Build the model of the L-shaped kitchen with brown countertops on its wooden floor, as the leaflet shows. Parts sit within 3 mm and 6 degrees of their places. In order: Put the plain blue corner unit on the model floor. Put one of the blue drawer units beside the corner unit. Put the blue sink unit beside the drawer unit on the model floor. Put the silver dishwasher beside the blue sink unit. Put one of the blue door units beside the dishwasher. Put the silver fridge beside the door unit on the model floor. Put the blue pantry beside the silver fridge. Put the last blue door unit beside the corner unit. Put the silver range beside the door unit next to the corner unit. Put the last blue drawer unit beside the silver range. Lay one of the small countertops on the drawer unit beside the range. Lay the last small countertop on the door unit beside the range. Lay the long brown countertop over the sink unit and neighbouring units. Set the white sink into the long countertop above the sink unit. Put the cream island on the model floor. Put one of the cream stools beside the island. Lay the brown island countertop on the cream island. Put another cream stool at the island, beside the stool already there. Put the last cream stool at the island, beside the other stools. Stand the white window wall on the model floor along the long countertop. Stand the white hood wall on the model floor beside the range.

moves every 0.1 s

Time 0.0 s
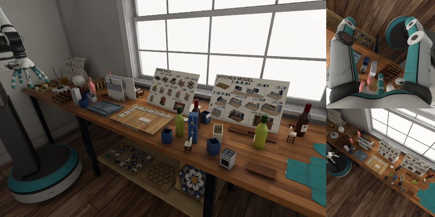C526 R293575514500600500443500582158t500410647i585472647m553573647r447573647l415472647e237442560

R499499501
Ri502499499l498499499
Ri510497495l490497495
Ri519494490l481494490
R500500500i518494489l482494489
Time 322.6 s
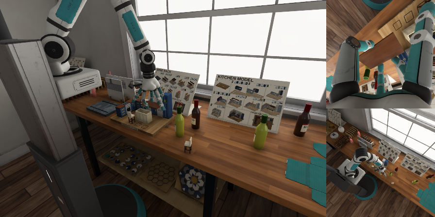C526 R479602471501600500559500581060t500462647i606466636m522531647r478531647l398467638e436448460

B503534500
B502526500
B501518500
B501510500
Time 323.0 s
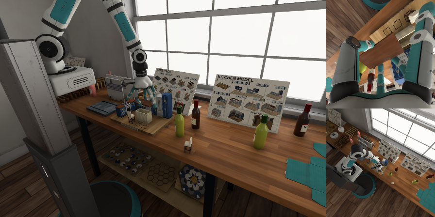C526 R470602479501600500559500581060t500462647i606466636m522531647r478531647l398467638e427448468

Rm498497499
hold
hold
hold
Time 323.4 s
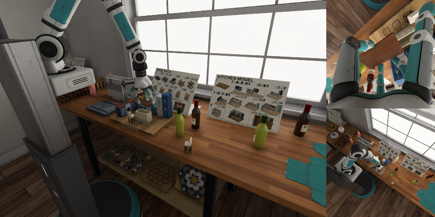C526 R470602479501600500559500581060t500462647i606466636m522531647r478531647l398467638e426448468

hold
R497505509
R495511518
R493516527
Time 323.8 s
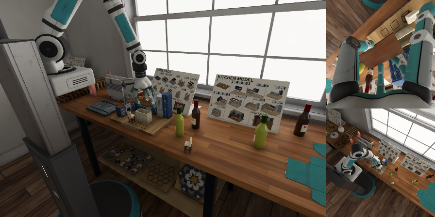C526 R469605483500600500559500581060t500462647i606466636m522531647r478531647l398467638e428450471

R492520533
R490524538
R489525539
R491525535
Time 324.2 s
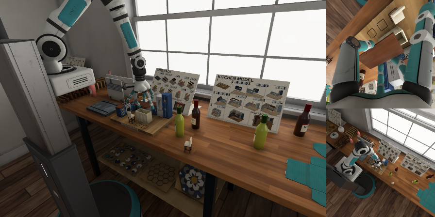C526 R465615498501600499559500581060t500462647i606466636m522531647r478531647l398467638e433457483

R492524527
R495523517
R497520509
R498512503
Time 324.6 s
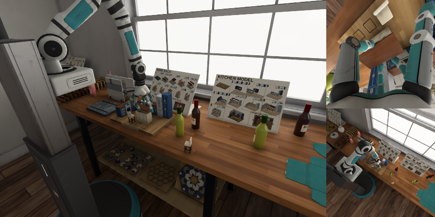C526 R463625507500600499559500581060t500462647i606466636m522531647r478531647l398467638e437465492

R499504500
R500500499
hold
hold
